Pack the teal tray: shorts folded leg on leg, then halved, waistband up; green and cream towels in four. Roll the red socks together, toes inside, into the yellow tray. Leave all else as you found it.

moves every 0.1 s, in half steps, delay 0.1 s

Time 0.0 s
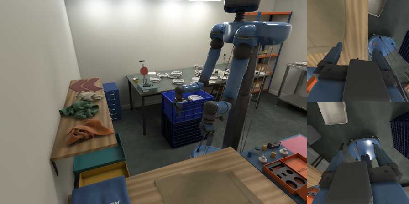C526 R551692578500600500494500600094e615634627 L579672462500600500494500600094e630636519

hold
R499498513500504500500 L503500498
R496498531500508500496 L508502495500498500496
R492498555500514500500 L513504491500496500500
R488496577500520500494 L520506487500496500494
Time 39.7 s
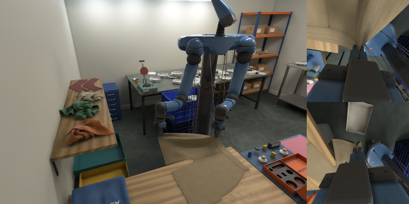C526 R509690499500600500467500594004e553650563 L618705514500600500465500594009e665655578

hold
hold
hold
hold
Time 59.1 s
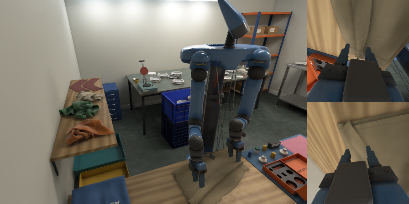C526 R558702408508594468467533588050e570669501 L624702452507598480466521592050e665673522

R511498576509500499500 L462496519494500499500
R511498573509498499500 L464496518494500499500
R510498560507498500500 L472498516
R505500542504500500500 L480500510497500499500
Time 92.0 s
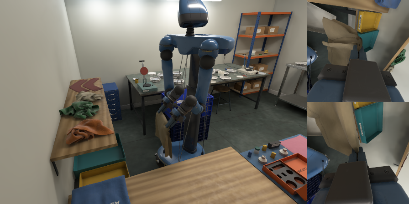C526 R506661531435575485427433482009e534654610 L518661483435574484428433482007e589661551

B499490493
B500489492
B500490492
B500490492
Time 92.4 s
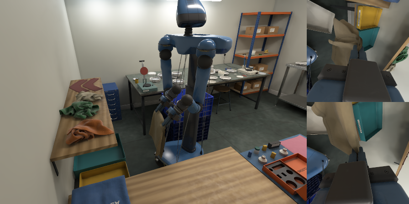C526 R502661536435575486427433484009e531654615 L512661488435574485428433484007e584661554

B500490492
B500489493
B500490493
B500490493
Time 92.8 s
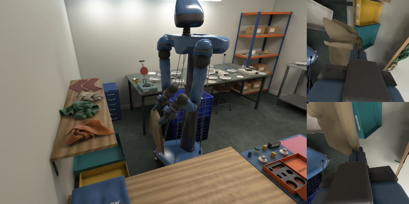C526 R496661541435575488427433486009e528654619 L506661493434574487427433485007e579661558

B499491493
B499491494
B500492494
B500493494
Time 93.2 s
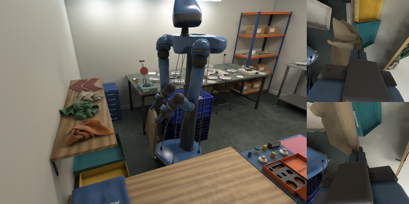C526 R492661546434575489426433487009e525654624 L501661498434574488427433487007e575661561

B500493495
B500494496
B500495496
B500496496
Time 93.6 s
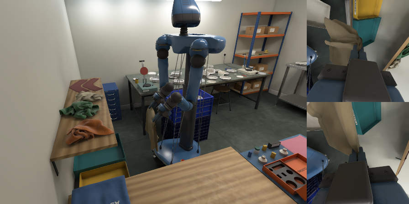C526 R489661550434575490426433488009e523654627 L497661501434574489427433488007e572661563

B500496497
B500497498
hold
B500499500
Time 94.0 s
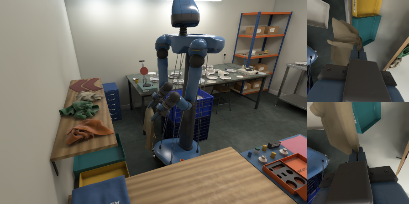C526 R487661552434575491426433489009e522654629 L494661503434574490427433489007e570661565

hold
hold
hold
hold
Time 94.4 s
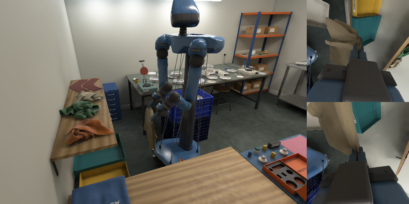C526 R487661552434575491426433489009e522654629 L494661503434574490427433489007e570661565

hold
hold
hold
hold
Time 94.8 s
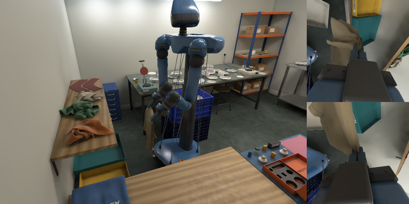C526 R487661552434575491426433489009e522654629 L494661503434574490427433489007e570661565

hold
hold
hold
hold
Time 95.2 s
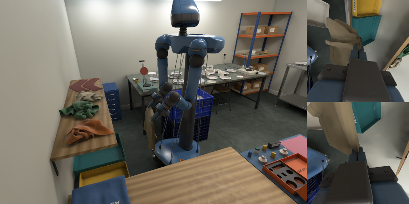C526 R487661552434575491426433489009e522654629 L494661503434574490427433489007e570661565

hold
hold
hold
hold
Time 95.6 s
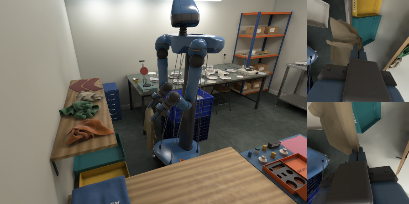C526 R487661552434575491426433489009e522654629 L494661503434574490427433489007e570661565

hold
hold
hold
hold
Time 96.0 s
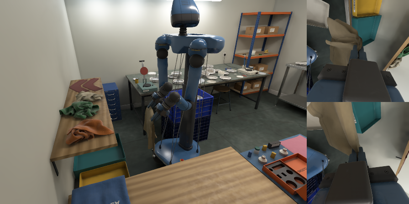C526 R487661552434575491426433489009e522654629 L494661503434574490427433489007e570661565

hold
hold
hold
hold
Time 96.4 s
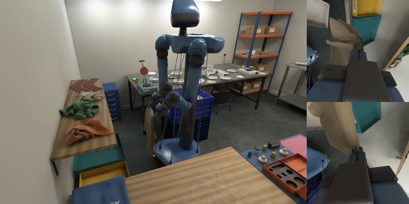C526 R487661552434575491426433489009e522654629 L494661503434574490427433489007e570661565

hold
hold
hold
hold
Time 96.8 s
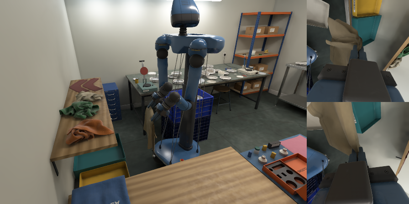C526 R487661552434575491426433489009e522654629 L494661503434574490427433489007e570661565

hold
hold
hold
hold
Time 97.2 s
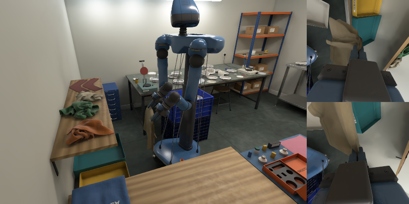C526 R487661552434575491426433489009e522654629 L494661503434574490427433489007e570661565

hold
hold
hold
B504497493
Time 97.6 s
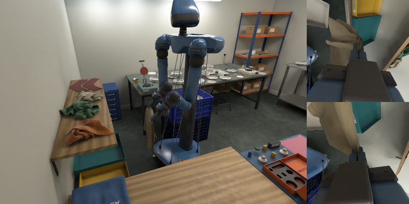C526 R487661552434575491426433489009e522654629 L494661503434574490427433489007e570661565

B512490480
B521484467
B525480460
B526479459
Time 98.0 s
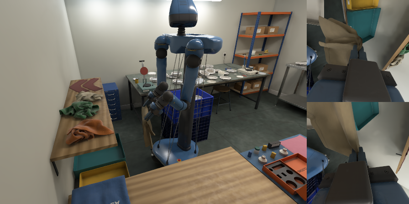C526 R474661558433574495426433494009e515654632 L478661509433574495426432494007e560661565

B522482465
B514489476
B505496491
B503498500
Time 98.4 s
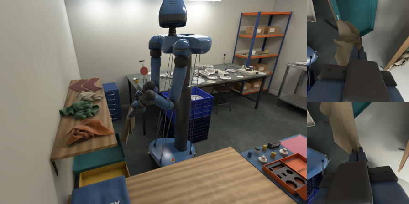C526 R452662569434575501425434502009e502654638 L452662519434575501425434501007e539661567

B509495502
B518489502
B526484502
B531481502
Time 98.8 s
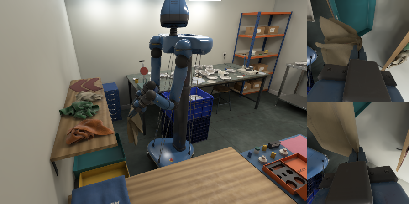C526 R451660568433574501426433501009e498654638 L451661518432574501426432500007e535661567

B533480502
B533479502
B532480502
B529483503
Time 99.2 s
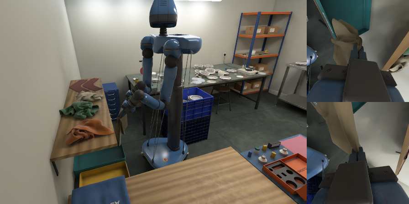C526 R432661569434575501425434501009e481654639 L432661519433574500426433500007e519661568

B524486502
B518489501
B511493501
B505497501
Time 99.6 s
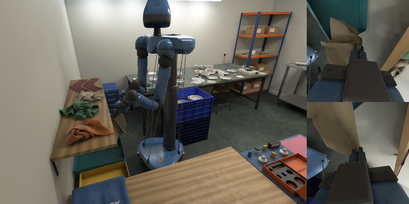C526 R420661569434575500425434500009e468654639 L420662519433575500425433500007e506661569

B504496506
B510491516
B518485527
B525479536
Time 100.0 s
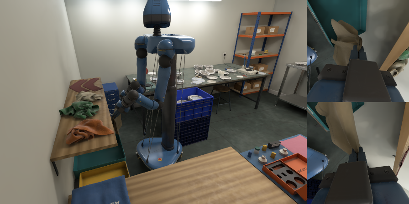C526 R421660567433574498426433497009e464654639 L423661517433574497426432497007e504661570

B530474543
B534471549
B535471551
B534473551
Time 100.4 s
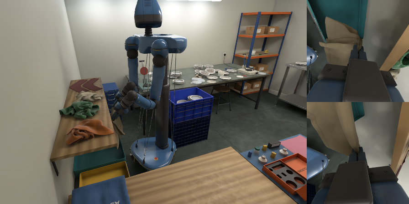C526 R413661558435575489426434487009e449654636 L421661509434574488427433487007e498661572

B531475548
B527478542
B522481534
B516486524
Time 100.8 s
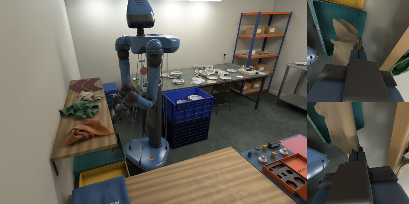C526 R409661547437575480429433477008e433654629 L425661500436574479429433477007e491661573

B509492514
hold
hold
hold
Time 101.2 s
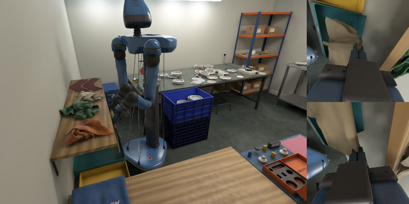C526 R408661545437575478430434475008e427654627 L425661498437574477430433475007e488661574

hold
hold
hold
B500500500
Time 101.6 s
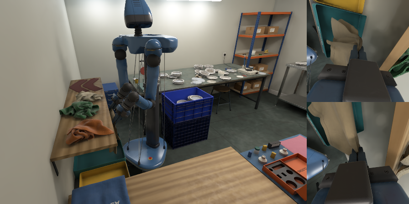C526 R409661545437575478430433475008e428654627 L426661498437574477430433475007e488661574

hold
hold
hold
hold
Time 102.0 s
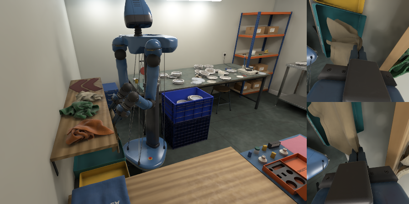C526 R409661545437575478430433475008e428654627 L426661498437574477430433475007e488661574

hold
hold
hold
hold
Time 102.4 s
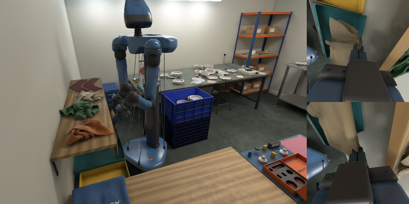C526 R409661545437575478430433475008e428654627 L426661498437574477430433475007e488661574

hold
hold
hold
hold
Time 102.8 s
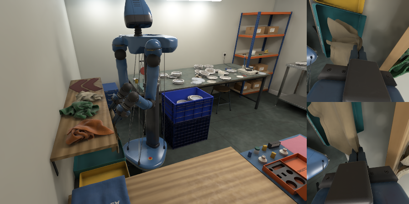C526 R409661545437575478430433475008e428654627 L426661498437574477430433475007e488661574

hold
hold
hold
hold
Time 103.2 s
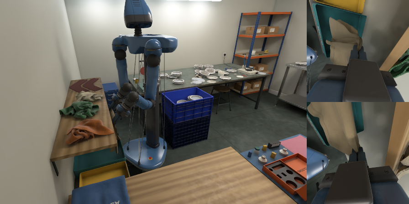C526 R409661545437575478430433475008e428654627 L426661498437574477430433475007e488661574

hold
hold
hold
hold
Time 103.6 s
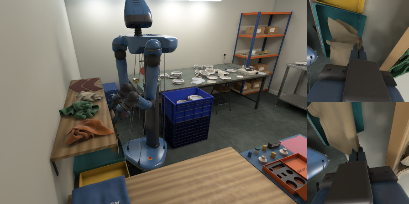C526 R409661545437575478430433475008e428654627 L426661498437574477430433475007e488661574

hold
hold
hold
hold
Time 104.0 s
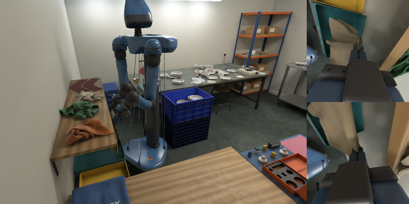C526 R409661545437575478430433475008e428654627 L426661498437574477430433475007e488661574

hold
hold
R501504502e500506500 L501504502e500506500
R501518502e500518500 L500518500e500518500
R500532500e500532500 L500532500e500532500
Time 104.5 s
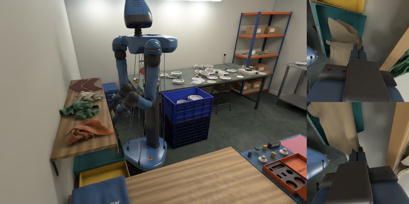C526 R409662545437575478430433475008e428654627 L426662498437574477430433475007e488662574

R500544500e499540503 L500544500e501540502
R500550500e499542503 L500550500e503542505
R500544500e499542503 L501544502e502540503
R501536502e500540500 L501536502e500540500
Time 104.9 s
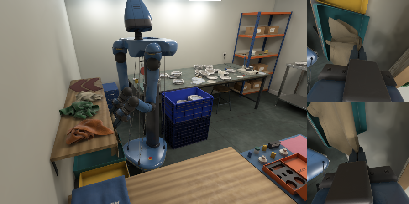C526 R409671545437575478430433475008e428662627 L426671498437574477430433475007e489670575

R501538502e500540500 L501536502e500540500
R501538502e500540500 L501538502e500540500
R500536500e500540500 L500538500e500540500
R500536500e500540500 L500536500e499540498
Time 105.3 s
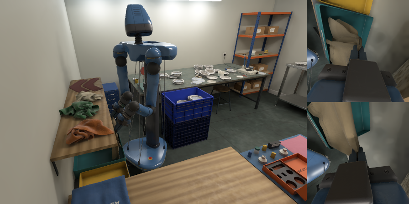C526 R409680545437575478430433475008e428671627 L426680498437574477430433475007e489679575

R500538500e500540500 L500536500e499540498
R501532502e501538497 L501530502e498540497
R501518502e501530494 L501518502e498530494
hold
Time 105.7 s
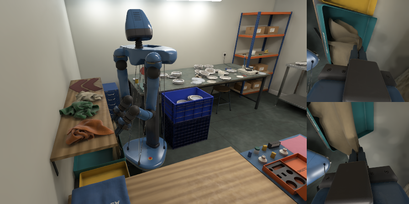C526 R409688545437575478430433475008e428680627 L426688498437574477430433475007e489688574

hold
hold
hold
hold
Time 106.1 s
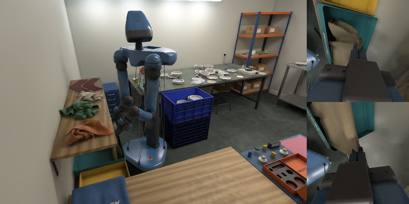C526 R409689545437575478430433475008e428682627 L426689498437574477430433475007e488689574

hold
L500500500
hold
hold
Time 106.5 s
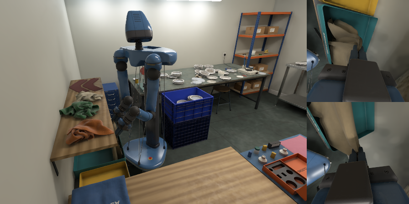C526 R409689545437575478430433475008e428682627 L426689498437574477430433475007e488689574

hold
R491502497 L493502497
R483506492 L485508491
R475512487 L474512486
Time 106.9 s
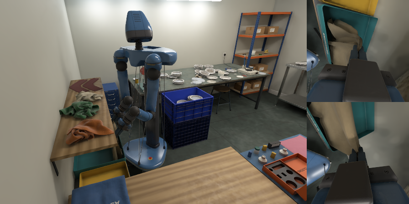C526 R408689544437575478430433475008e428682627 L426689498437574477430433475007e488689574

R468516483498498501500 L469516484
R465518482 L466518484500498500500
R466518484500498500500 L466518484
R465518487 L465516487
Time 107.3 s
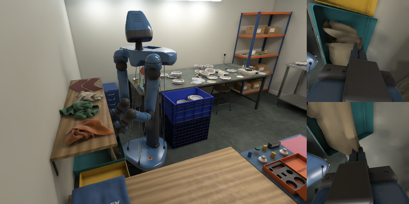C526 R402693541437574477430433475008e425682626 L419693494437574477430433474007e486688571

R465518489 L466518488
R465520489 L466520488502500499500
R465520487 L466520488
R465520487501500497500 L465520487
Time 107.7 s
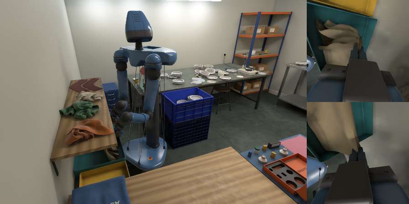C526 R394697538437574477430433474008e422682626 L411698491438575477430434474007e482687568

R465520489 L465520487499500498500
R466520488 L466520488
R466522488502498499500 L466522491
R466522488 L466522488502498499500
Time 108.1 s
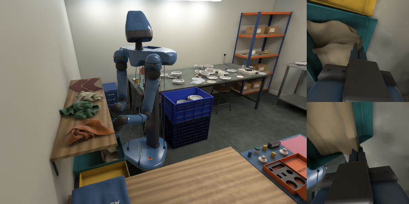C526 R386702535438575477429434474008e419681624 L403703488439576477429435474007e479685566

R467520490499500498500 L467520490
R474516493 L473516491
R482512495 L481512493499500498500
R491506497500500500500
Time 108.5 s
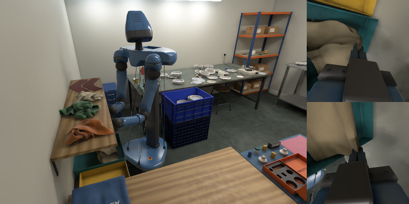C526 R379707532440576477428436473008e416681623 L396707486439576478429435473007e475683563

hold
hold
hold
R501498502
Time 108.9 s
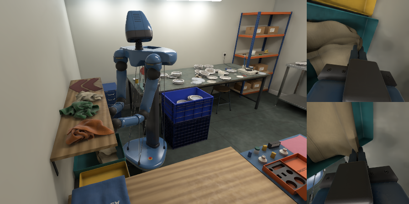C526 R378708531440576477428436473008e416680623 L395708485440577477428436473007e474683562

L500500500
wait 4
R500504500 L500502500
R500516500e500518500 L500516500e500518500
R500532500e500536500 L500532500e500536500
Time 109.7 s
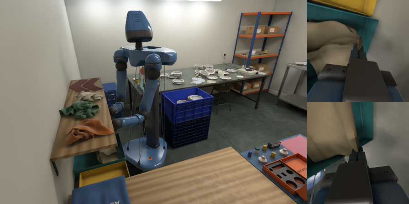C526 R378708532440576477428436473008e416681623 L395708485440577477428436473007e474683562

R500542500e500544500 L500542500e500544500
R500540500e500542500 L500540500e500542500
R501532502e500536500 L501532502e500536500
R501516502e500520500 L501516502e500520500
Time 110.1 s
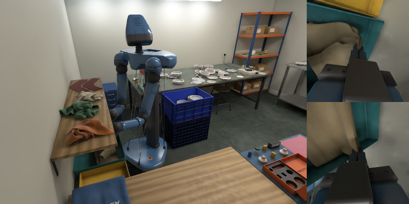C526 R378717531440576477428436473008e416689623 L395717485440577477428436473007e474691562

hold
hold
hold
hold
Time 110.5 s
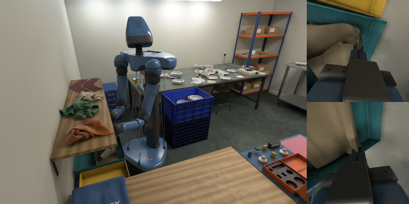C526 R378719532440576477428435473008e416692623 L395719485440577477428436473007e474694562

R494504499 L494504499
R488508496502500499500 L488508496
R481512493 L478512492502500499500
R475516490501500497500 L475516490
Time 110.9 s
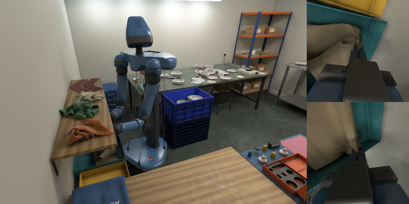C526 R376720531440577478428436473008e415691622 L393720484440577478428436473007e474693562

R472518490 L473518491501500497500
R473518491501500497500 L473518491501500497500
R473518491 L473516491501498497500
R473516491501498497500 L473516491
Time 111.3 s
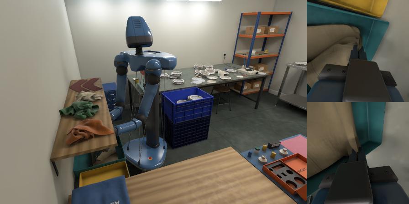C526 R370725529441578479427438473008e413690620 L387725482441578478427438473007e470691559

R473516491502498496500 L472516490501500497500
R473518491502500496500 L473516491502500496500
R473518491 L473516491502500496500
R472516490501500497500 L472516490
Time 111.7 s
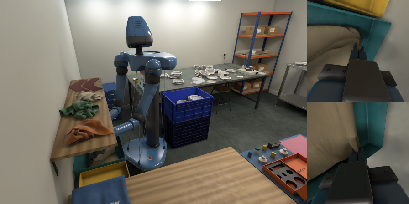C526 R364729526443580479425440472008e410688618 L381729480444580479425440472007e465687555

R472514490501500494500 L472514490501500497500
R475514490 L473514491502500496500
R478512492501500497500 L478512492
R485508495501500497524 L485508495501500497525
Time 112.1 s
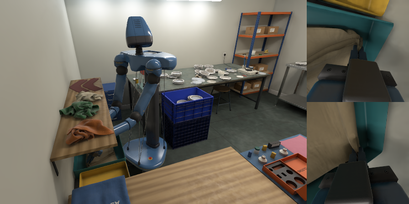C526 R358732524446582480424442471008e406685614 L375732478445581480424442471007e459681551

R492502498
L497498499
hold
hold
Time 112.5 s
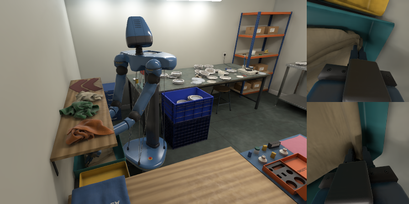C526 R356733523446582480423443471032e405684613 L373733477446582481423443471012e457679549

hold
hold
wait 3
L500500500
R494500499 L496500498
